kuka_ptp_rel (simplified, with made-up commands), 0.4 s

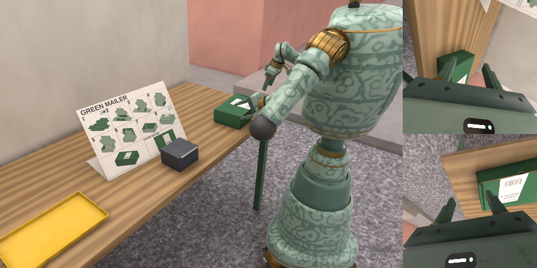R joints 25 22 -35 121 76 -140 95, 413 -155 150, 29 1 -96, -6 100 0, 70. L joints 25 45 -77 130 -1 -97 25, 387 164 138, 87 0 -49, 49 1 87, 60. Torso joints 409. Base. Camera -225 1222 764, 53 -66 -53, -79 -62 -2

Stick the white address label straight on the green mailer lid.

END
